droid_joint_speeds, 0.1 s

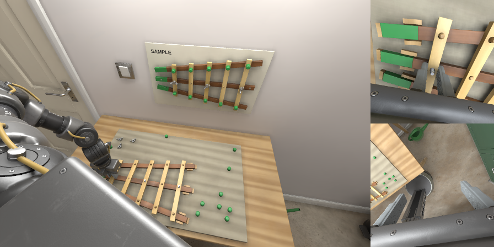R joints -29 140 46 109 -77 41 146, 453 -359 539, 0 0 -100, 0 -100 0, 110. L joints 58 81 -118 108 -33 -20 -50, 237 529 39, 0 0 -100, 39 -92 0, 19. Torso joints 925. Base. Head 33 47. Camera 117 43 781, 58 37 -73, 54 -84 0

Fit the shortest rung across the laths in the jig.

[0.00, 0.00, 0.00, 0.00, 0.00, 0.00, 0.00, 0.00, 0.00, 0.00, 0.00, 0.00, 0.00, 0.00, 0.00, 0.70, 0.000, 0.000, 0.000, 0.00, 0.00, 0.00]
